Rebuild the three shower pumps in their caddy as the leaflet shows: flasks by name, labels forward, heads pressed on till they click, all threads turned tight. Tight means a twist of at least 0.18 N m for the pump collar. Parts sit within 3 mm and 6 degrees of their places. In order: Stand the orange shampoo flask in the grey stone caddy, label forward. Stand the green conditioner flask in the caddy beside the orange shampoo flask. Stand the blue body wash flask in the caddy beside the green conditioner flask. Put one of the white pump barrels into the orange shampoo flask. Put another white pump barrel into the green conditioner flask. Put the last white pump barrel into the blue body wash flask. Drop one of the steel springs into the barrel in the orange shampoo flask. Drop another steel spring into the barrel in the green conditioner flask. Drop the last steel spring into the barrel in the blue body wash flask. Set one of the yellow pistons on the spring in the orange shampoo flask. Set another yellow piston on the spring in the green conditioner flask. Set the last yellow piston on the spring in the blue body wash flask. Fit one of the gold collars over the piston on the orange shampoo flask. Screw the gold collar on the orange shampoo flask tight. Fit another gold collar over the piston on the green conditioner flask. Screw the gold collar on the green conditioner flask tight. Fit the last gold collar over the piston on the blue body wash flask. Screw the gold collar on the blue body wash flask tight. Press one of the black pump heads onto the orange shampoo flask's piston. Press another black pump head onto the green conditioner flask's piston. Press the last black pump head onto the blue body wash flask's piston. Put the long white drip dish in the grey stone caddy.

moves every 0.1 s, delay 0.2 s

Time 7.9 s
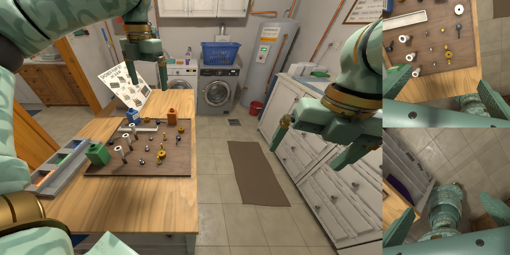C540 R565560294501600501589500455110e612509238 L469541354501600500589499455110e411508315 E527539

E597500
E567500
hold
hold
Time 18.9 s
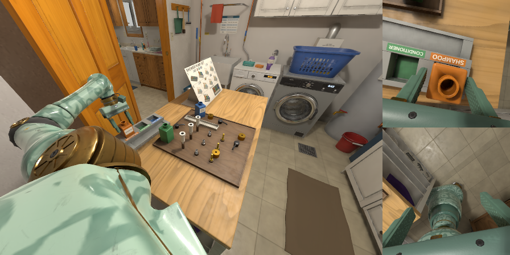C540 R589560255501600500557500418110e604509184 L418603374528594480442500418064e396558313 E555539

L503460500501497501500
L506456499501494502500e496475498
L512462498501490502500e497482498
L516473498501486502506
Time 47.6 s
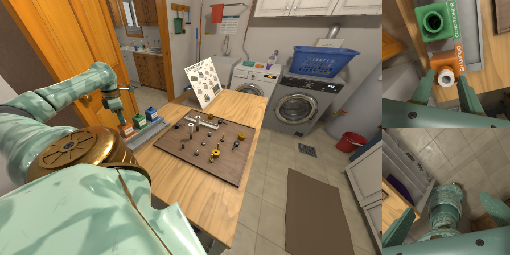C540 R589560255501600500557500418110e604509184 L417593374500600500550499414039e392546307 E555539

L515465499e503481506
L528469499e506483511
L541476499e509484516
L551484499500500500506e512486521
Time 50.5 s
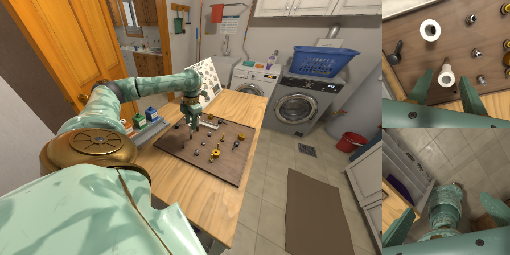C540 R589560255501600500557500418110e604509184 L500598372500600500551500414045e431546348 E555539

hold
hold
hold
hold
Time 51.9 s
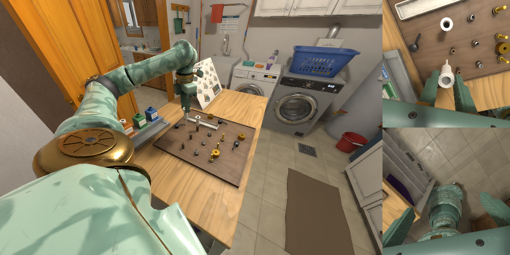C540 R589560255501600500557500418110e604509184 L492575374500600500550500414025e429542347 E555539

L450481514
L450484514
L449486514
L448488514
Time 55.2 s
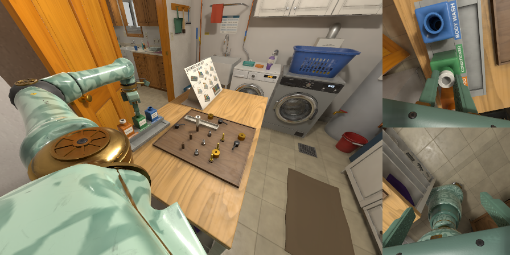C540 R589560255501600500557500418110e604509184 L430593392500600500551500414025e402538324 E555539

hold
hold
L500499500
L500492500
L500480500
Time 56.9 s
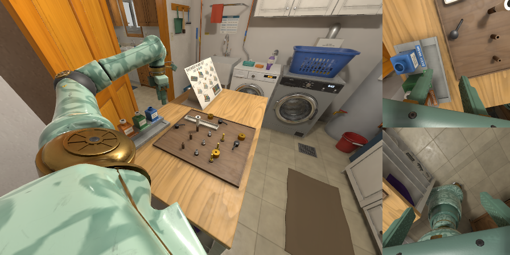C540 R589560255501600500557500418110e604509184 L468575390500600500551500414045e418537340 E555539

L554511498e538513518
L553515497
L549519497
L541526497
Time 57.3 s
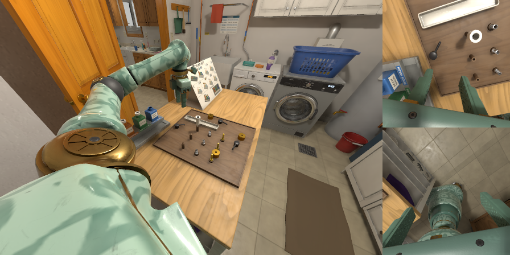C540 R589560255501600500557500418110e604509184 L491579389500600500551500414045e434544349 E555539

L529526498
L514521499
L505513500
L500506500
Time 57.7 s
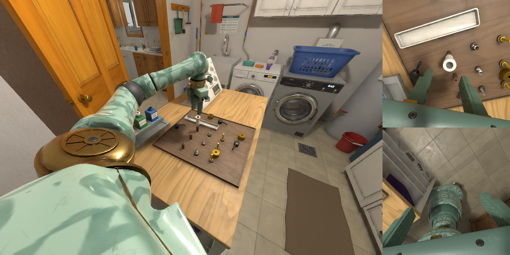C540 R589560255501600500557500418110e604509184 L508588388499600499551500414045e447549352 E555539

hold
hold
hold
L500504500
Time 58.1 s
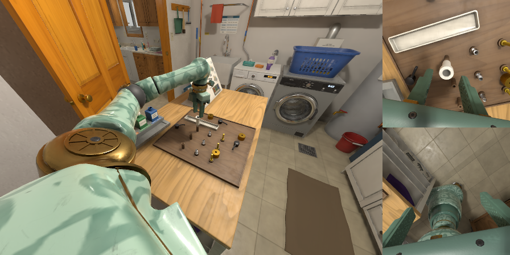C540 R589560255501600500557500418110e604509184 L509592388500600500551500414045e447551352 E555539

L501510500500501500500
L501515500
L500515500
L499510499
hold
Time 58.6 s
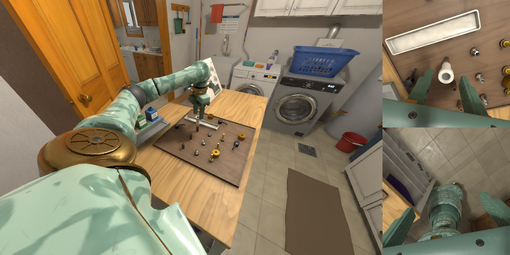C540 R589560255501600500557500418110e604509184 L510596388500600500550500413045e447552352 E555539

hold
L500499500500500500479
L500499500
hold
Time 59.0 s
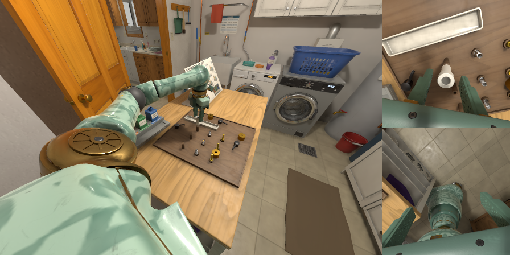C540 R589560255501600500557500418110e604509184 L510599388500600500550500413045e447553352 E555539

hold
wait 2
L500485499500500500497
L500471500
L498461501
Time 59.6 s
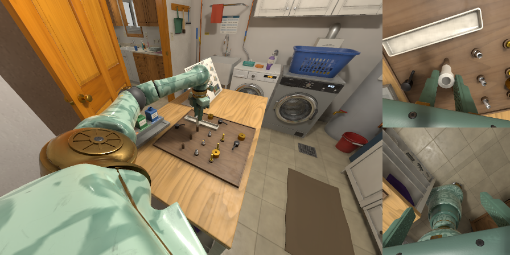C540 R589560255501600500557500418110e604509184 L510598388500600500550500413025e447553352 E555539

L496459505
L490460516
L483464527
L474470535500499500500
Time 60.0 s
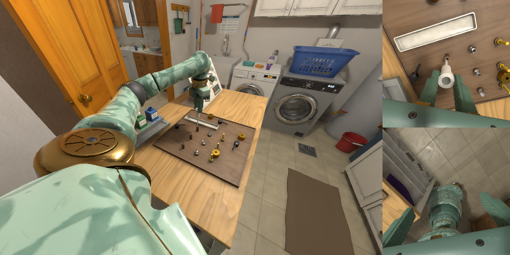C540 R589560255501600500557500418110e604509184 L509584389500600500550500413025e449548353 E555539

L468475538
L463479538
L459481535e505484500
L453483529e499484499
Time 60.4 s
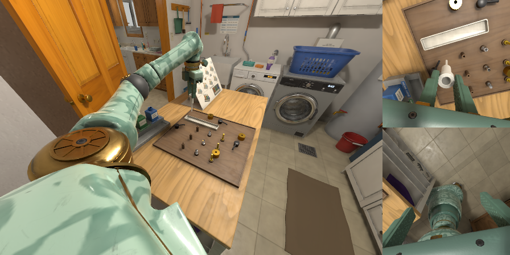C540 R589560255501600500557500418110e604509184 L500571402500600499550499414025e452542354 E555539

L449484522e495487499
L446487514e487490498
L444490507e478492497
L442492499e468497494
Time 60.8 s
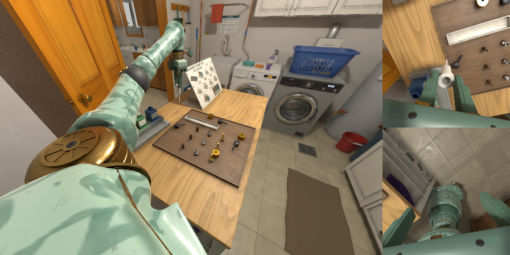C540 R589560255501600500557500418110e604509184 L481564415501600499550499414025e453536354 E555539

Re499499500 L443496492e462502491
L445502486
L451509483
L464514486
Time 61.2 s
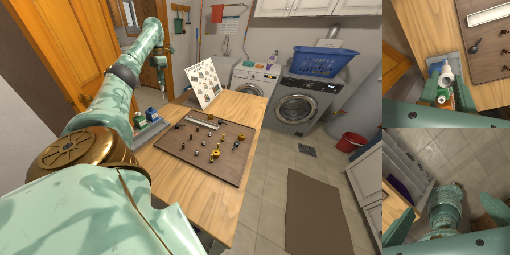C540 R589561255501600500557500418110e604509184 L459561415500600500550500413025e441535351 E555539

L478517490499500500500
L490514495
L496509498
L499504499
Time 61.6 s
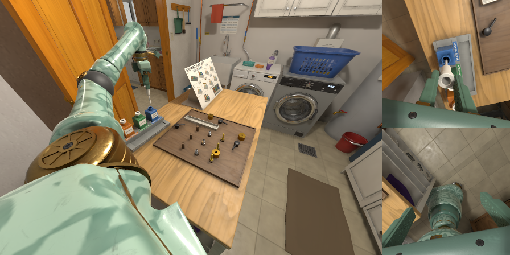C540 R589560255501600500557500418110e604509184 L443566410500600500550500414025e426539345 E555539

hold
hold
hold
L501502500
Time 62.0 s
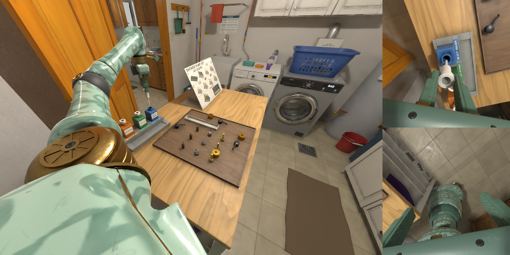C540 R589560255501600500557500418110e603509184 L442568409500600500550500414025e424539344 E555539

L501507499
L500516499
L499523499
L499527500
L499527500
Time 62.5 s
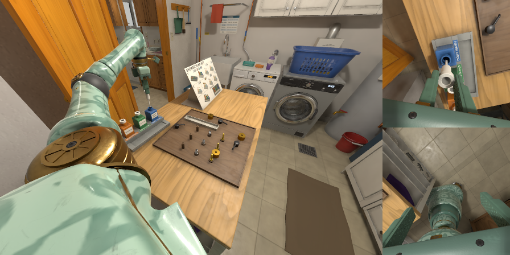C540 R589560255501600500557500418110e603509184 L442572409500600500550500414025e423540343 E555539

L499521499
L500515499
L500514499
L500517500
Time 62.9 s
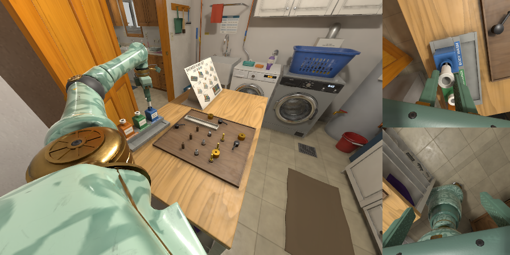C540 R589560255501600500557500418110e603509184 L442583409500600500550500414025e420540341 E555539

L500519500
L500519499
L500511499
hold
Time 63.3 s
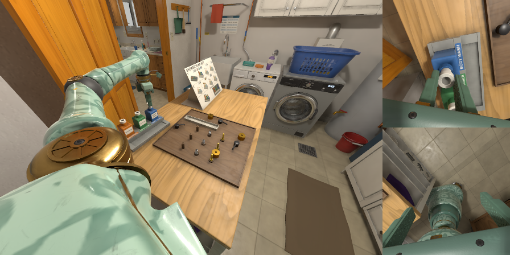C540 R589560255501600500557500418110e603509184 L442590409500600500550500414025e419541341 E555539

L500499500
hold
L500500500500501500514
hold
L500499499500500500500
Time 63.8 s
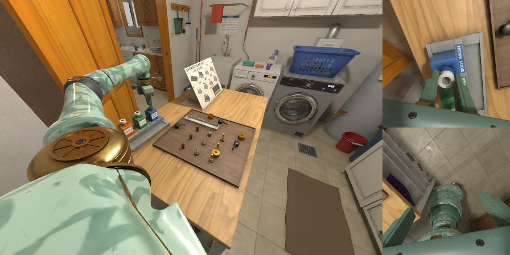C540 R589560255501600500557500418110e603509184 L442593409500600500550500414025e419541340 E555539

L500499499
L499497500
L500487500
L501475499
L506469493
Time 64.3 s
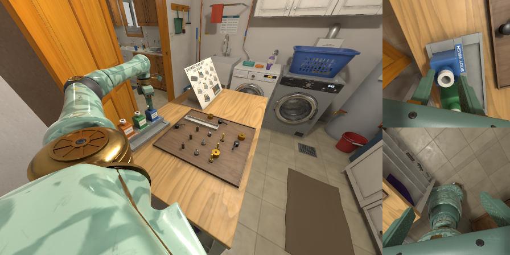C540 R589560255501600500557500418110e603509184 L442593409500600500550500413039e419541340 E555539

L513471486500501500500
L524479477500503500500
L534487468500504500492
L539496463500505500500
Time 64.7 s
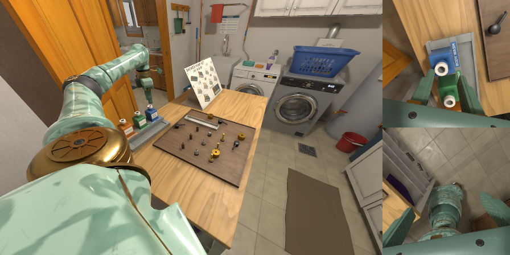C540 R589560255501600500557500418110e603509184 L445582407500600500550500413039e418540340 E555539

L541503461499505500500
L541509460499505500500
L541511460499505499500e499503500
L541513461499505499500
